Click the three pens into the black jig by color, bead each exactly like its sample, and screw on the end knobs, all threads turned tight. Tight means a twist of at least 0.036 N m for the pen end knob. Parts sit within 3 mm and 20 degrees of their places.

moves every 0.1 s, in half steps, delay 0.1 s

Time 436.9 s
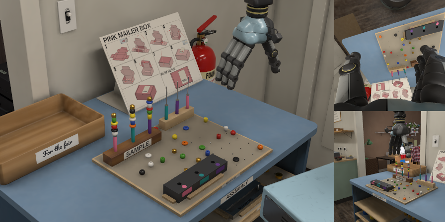C530 R565662587500600500412500452152t500408676i530590678m500590678r470590678e607523505

hold
Ri500503499r500503499
Ri500513494r500513494
Ri500520490r500520490
Ri500528482r500528482
Ri500522485r500522485
Ri500515489r500515489
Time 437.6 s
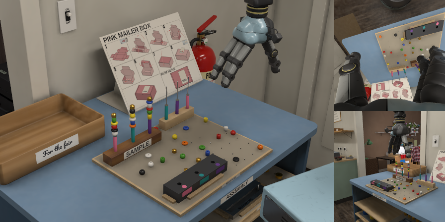C530 R565662587500600500412500452152t500407676i530613666m500590678r470613666e607523505

Ri500508494r500508494
hold
hold
R496500505500502500500t500504500m500497500
R491500512500508500500t500507500m500493500
R485504522500512500500t500510500m500490500
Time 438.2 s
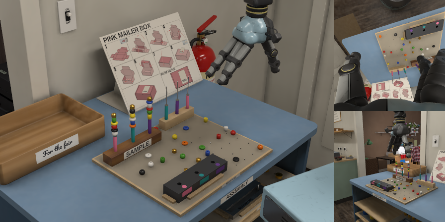C530 R564662588500600500412500453152t500409676i530623658m500588678r470623658e607523505

R481508527498516501500t500511500m500489500
R476512534499520503500t500510499m500490499
R473514538499524503500t500508499m500490499
R470514540501524502500t500506499m500490499
R470514540501524502500t500506500m500489500
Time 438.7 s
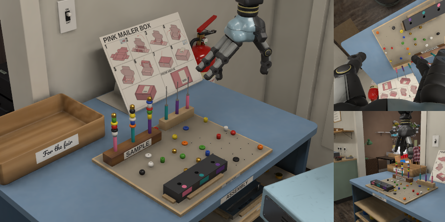C530 R558664596499600499405499469124t500424676i530623658m500571678r470623658e604527512

R470512540499524503500t500507500m500489500
R471512542499526503500t500508500m500488500
R471514542501526502500t500508500m500488500
R468514541501524502500t500509500m500488500
R470514540501524502500t500509500m500488500
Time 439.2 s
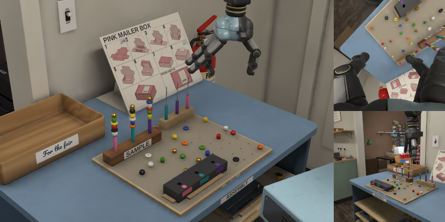C530 R550668607497600499400497491098t500433676i530623658m500555678r470623658e598533522

R473514541502524503500t500509500m500488500
R470514540502524503500t500509500m500488500
R470514540501524502500t500509500m500488500
R469514543501524502500t500509500m500488500
R471514542502524503500t500510500m500488500
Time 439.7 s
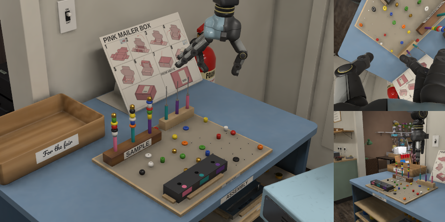C530 R543672618496600500401496513069t500445676i530623658m500537678r470623658e592540530

R471512542502526503500t500511500m500489500
R470514540501526502500t500512500m500496500
R468514541501524502500t500512500m500496500
R470514540501524502500t500512500
R472514539502524503500t500512500
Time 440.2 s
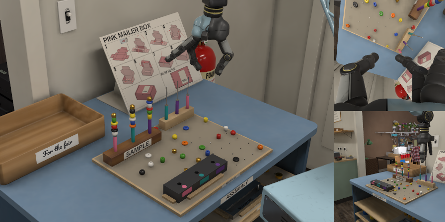C530 R535675628494600502407494535043t500460676i530623658m500526678r470623658e585548537

R470514540504524502500t500505500
R471514542504524502500t500509498i500499500m500485496r500499500
R470514540501524502500t500502500i500501499m500500501r500501499
R472516539501524502500t500505500i500502498m500502501r500502498
R472518536503524501500t500508498i500503497m500495498r500503497
